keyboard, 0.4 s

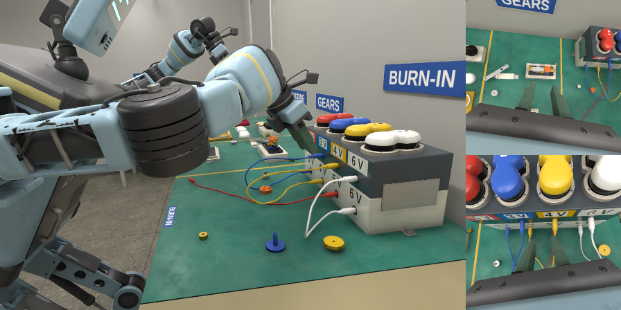R 163 181 635, 50 85 15, 29 0 -96, 31. L 17 17 1066, 54 84 -4, -7 0 -100, 31. Base. Camera 333, -2 29 96, 100 8 0

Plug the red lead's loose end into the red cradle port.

R> a37 r10 w32 q16 j1
